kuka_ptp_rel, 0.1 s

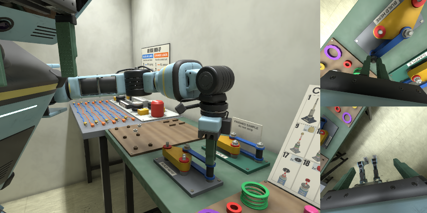R joints 162 39 -83 106 -52 109 -104, 398 -168 311, 0 0 -100, 0 -100 0, 110. L joints 128 14 -87 60 91 -95 -154, 647 103 70, 0 0 -100, 35 94 0, 18. Torso joints 285. Base. Camera 558 -380 317, -9 97 -22, 100 9 -1

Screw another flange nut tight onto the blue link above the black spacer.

L: GRIP(31.3)
